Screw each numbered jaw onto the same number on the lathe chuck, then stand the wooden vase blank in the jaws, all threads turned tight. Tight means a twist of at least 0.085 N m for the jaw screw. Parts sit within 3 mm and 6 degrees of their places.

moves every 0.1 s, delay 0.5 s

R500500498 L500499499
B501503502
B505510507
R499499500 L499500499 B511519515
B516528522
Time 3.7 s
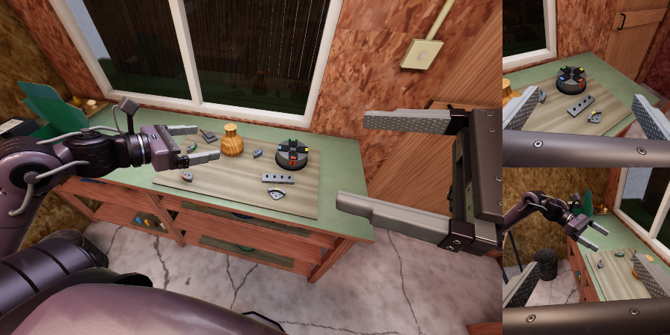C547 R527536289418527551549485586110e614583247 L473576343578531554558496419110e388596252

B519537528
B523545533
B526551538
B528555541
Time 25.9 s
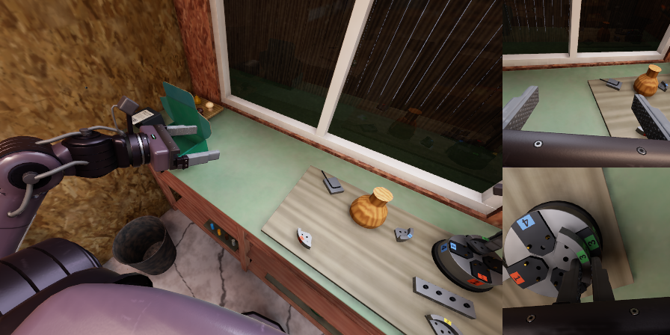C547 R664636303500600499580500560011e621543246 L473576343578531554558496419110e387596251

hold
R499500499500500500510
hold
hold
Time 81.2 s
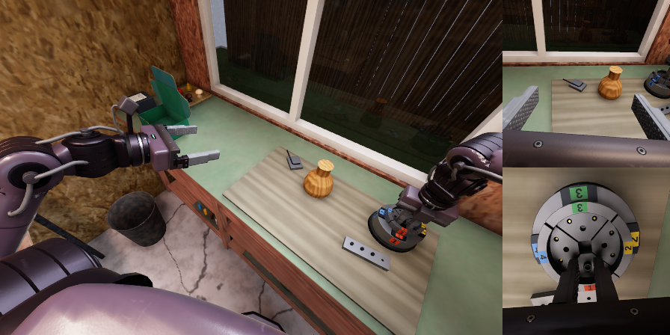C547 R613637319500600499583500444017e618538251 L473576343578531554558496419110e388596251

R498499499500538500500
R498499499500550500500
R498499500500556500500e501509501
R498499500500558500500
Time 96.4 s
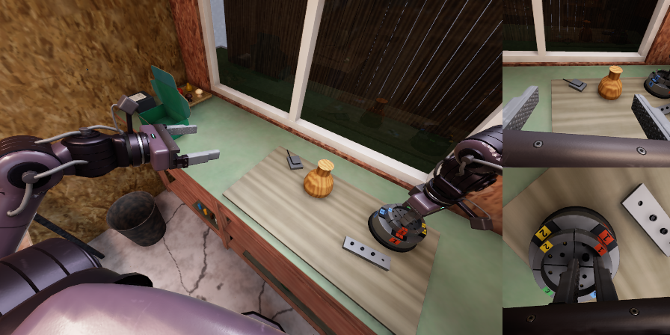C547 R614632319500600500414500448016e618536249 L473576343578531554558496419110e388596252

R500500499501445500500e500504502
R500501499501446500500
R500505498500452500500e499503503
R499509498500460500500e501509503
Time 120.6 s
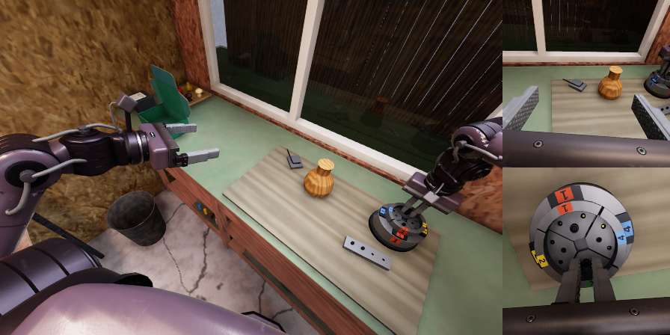C547 R620633328500600500421500561013e615543257 L473575343578531554558496419110e387595252

R499499498501445500500
R499499498500445500500
R500500499500445500500e498501503
R500500499500446500500e500504501
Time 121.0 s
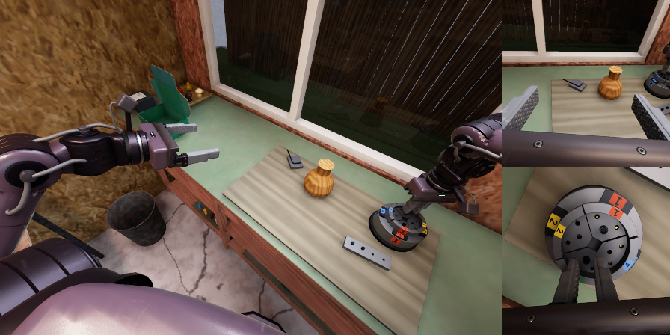C547 R620632327500600499400500494017e614539257 L473575343578531554558496419110e387595252

R500500498500446500500
R500499498501445500500e500500500
R499499498501446500500e501503500
R499502498500447500500e500505502
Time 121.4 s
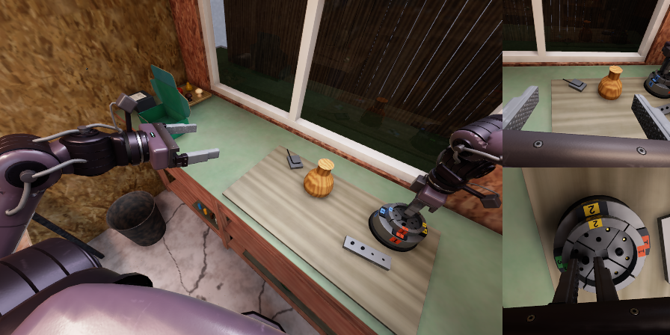C547 R620632327500600500438500421017e613536257 L473575343578531554558496419110e387595252

R500506499500453500500e499507504
R501511500500461500500e499509504
R501509500500470500500
R501504500500478500483
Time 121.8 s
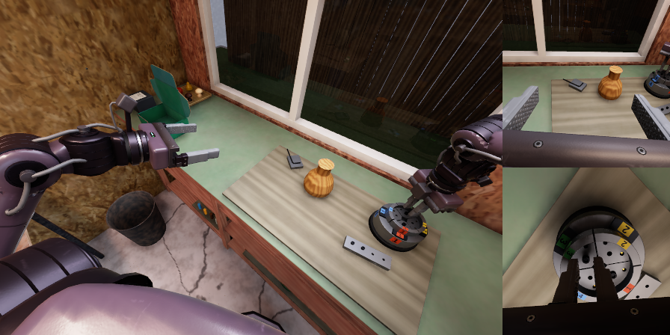C547 R620632327500600501526501404017e614536256 L473575343578531554558496419110e387595252

R500501500501488500500
R500500499501496500500e500503501
Re500505502
hold
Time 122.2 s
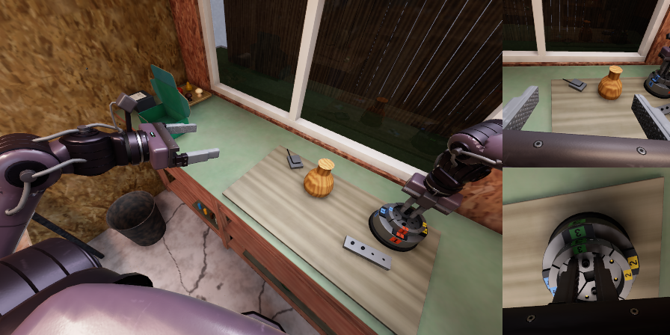C547 R620636327500600500577500436017e613539257 L473575343578531554558496419110e387595252

hold
R500500499500502500500
R500500499500513500500
R500500499500527500500
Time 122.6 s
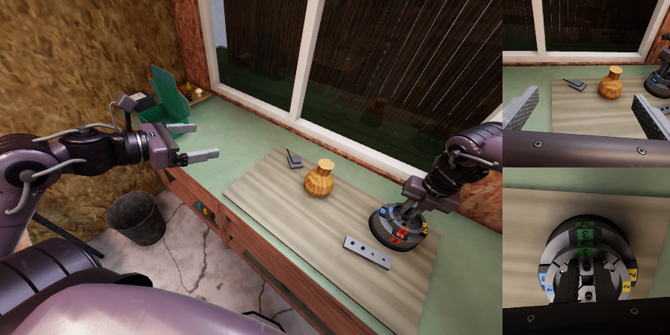C547 R620636328500600501584500445010e614539258 L473575343578531554558496419110e387595252

R500500499500542500500
R500500499500552500500
R500500499500556500500
R500500499500557500500
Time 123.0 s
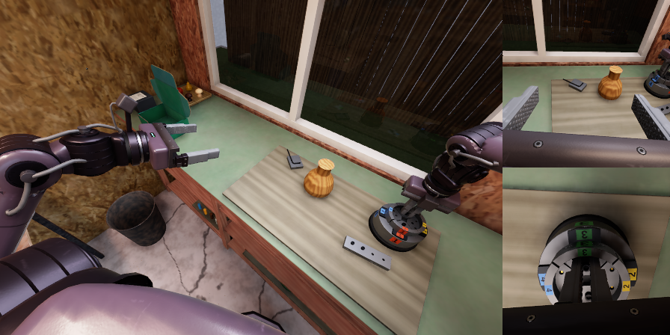C547 R620636328500600501581500442008e614539258 L473575343578531554558496419110e388595252

R500500499500557500500e498502503
R500500499500557500500
R500500499500557500500e497499504
R500500499500557500500
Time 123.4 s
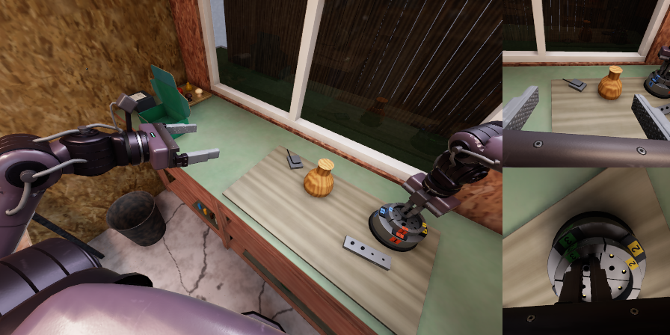C547 R620636328500600501527500404008e615543257 L473575343578531554558496419110e387595252

R500500500500557500500e498500503
R500500500500557500500e497497504
R500500500500557500500
R500500500500557500500e498501503
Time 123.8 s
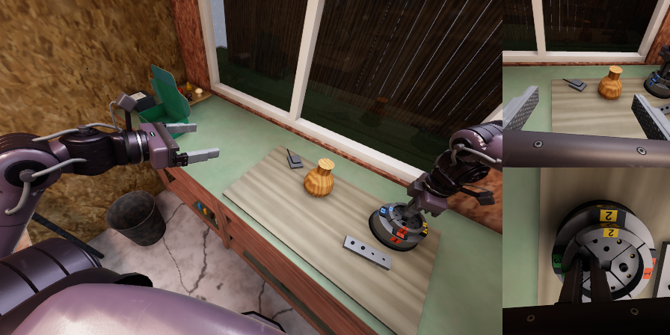C547 R620636328500600500444501417008e616545256 L473574343578531554558496419110e387595253

R500500500500557500500
R500500500500556500500e499504502
R501500500500549500500
R501500500500538500500
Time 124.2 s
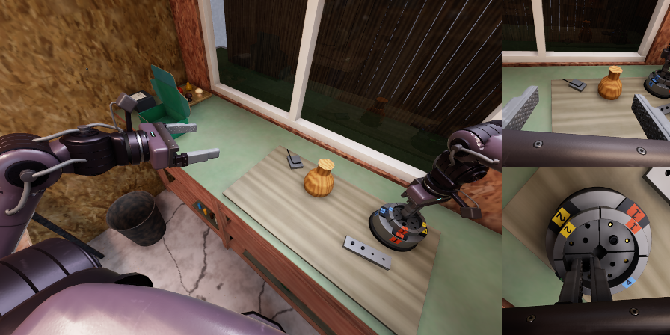C547 R620636328501600500401501490008e615545257 L473575343578531554558497419110e387595253

R501500499501522499500
R501500499501508499500
hold
hold
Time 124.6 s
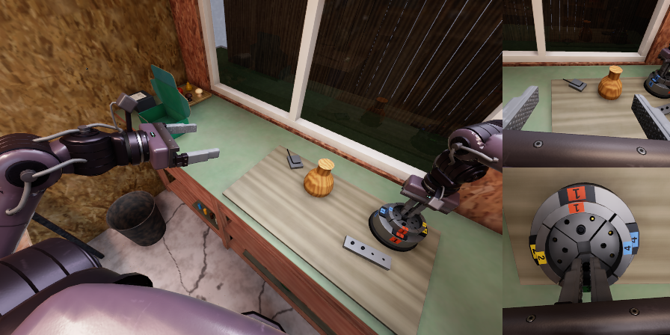C547 R620636328500600499426501568008e615546257 L473575343578531554558496419110e387595253

R501500500500499500510
R501500500500499500505
hold
hold
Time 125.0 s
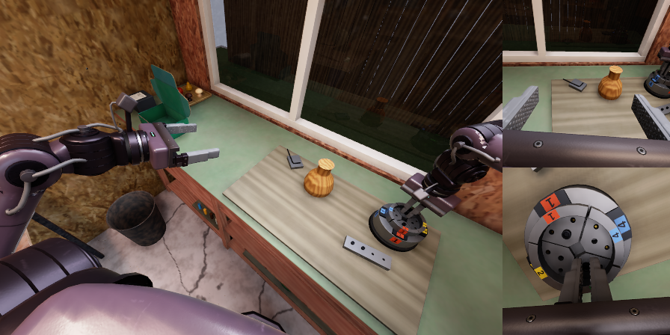C547 R620636327500600499448500586008e616548257 L473575343578531554558496419110e387595252

hold
hold
R500497498500494500500
R500492498500482500500e498488501
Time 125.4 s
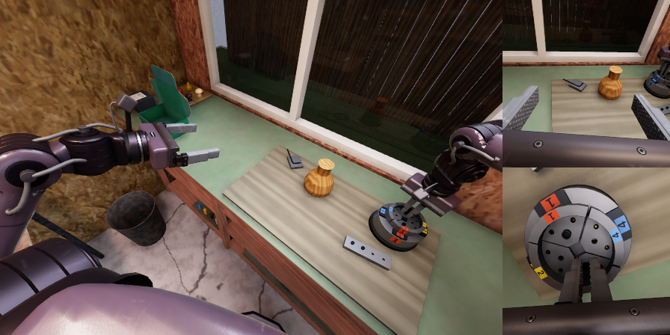C547 R620636328500600499448501585008e616548257 L473575343578531554558496419110e388595253

R499490499500469500503e496483503
R499490499500456500500e496484502
R500492498500448500500
R500495498500445500500
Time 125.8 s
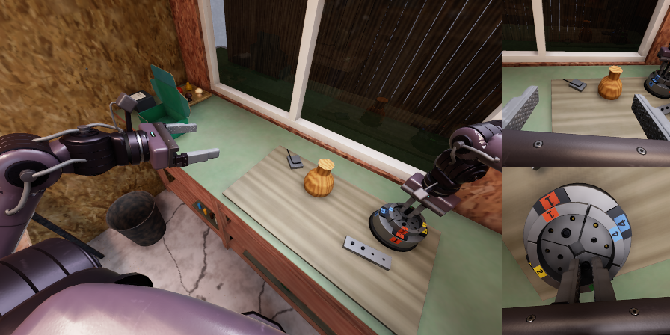C547 R620636328500600499447501585013e615548257 L473575343578531554558496419110e387595252

R499498499500445500500
R500499499500445500500e495489503
R499499498500445500500
R499499498500444500500e498496501
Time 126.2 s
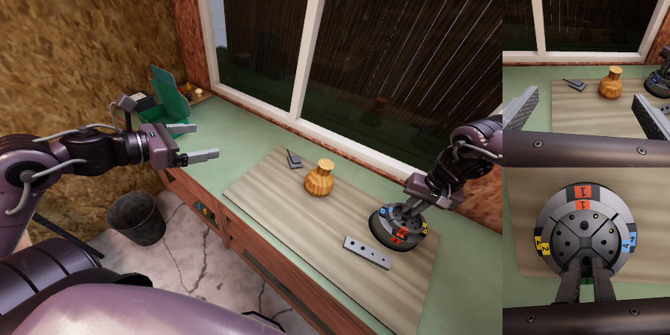C547 R620632328501600499407501536016e615541257 L473575343578531554558496419110e388595252

R500500498500445500500e500503501
R500500498500445500500
R500499498500445500500e499501502
R499499499500445500500e500503501
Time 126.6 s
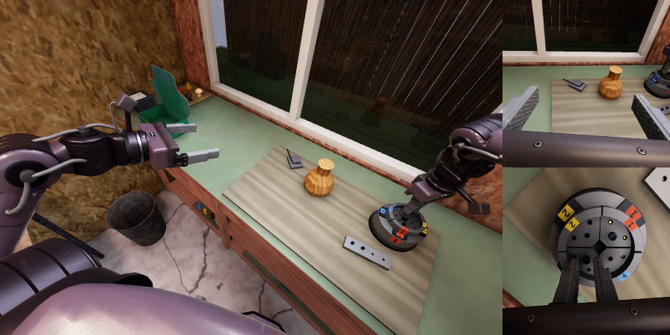C547 R620632327501600500407501464016e613537257 L473575343578531554558496419110e387595252

R500500498500445500500
R500500498500446500500e499502502
R500503499500450501500e500507502
R501510499500458501500
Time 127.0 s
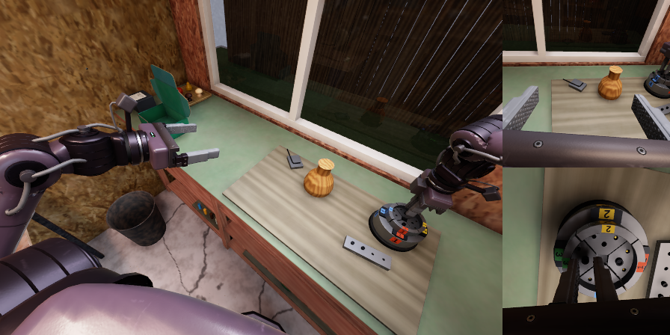C547 R620632327501600500475500403016e613536257 L473575343578531554558496419110e387595252

R501511500501466500500e500508503
R500507500501474500500e500510504
R501503500500483500484e499508504
R500500500500492500500
